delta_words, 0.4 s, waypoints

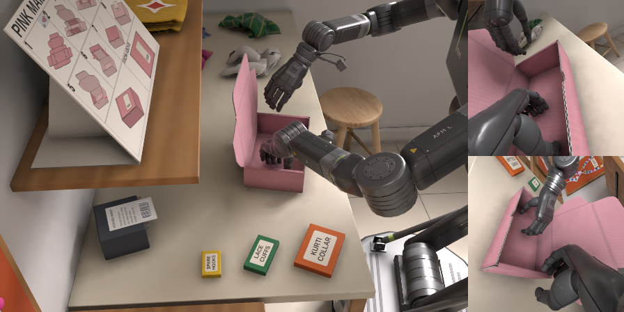R 122 842 1190, -27 94 19, -57 0 -82, 30, tips 15 24 124, 21 69 125, 4 69 125, -12 70 122, -27 72 109. L 111 933 1004, 0 100 0, 23 1 -97, 61, tips 15 -8 124, 21 -84 125, 4 -83 125, -13 -85 122, -28 -87 109. Base. Camera 1750, -2 66 75, 100 2 0

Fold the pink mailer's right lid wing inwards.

R right 2 up 8 away 21 tipnear 11 cw 12 tipright 9 close 1t500500500i500500500m500500500r500499500l500500500 L right 3 down 13 near 3 tipaway 0 close 1t500496501i500498500m500497501r500500500l500501500 B500500500
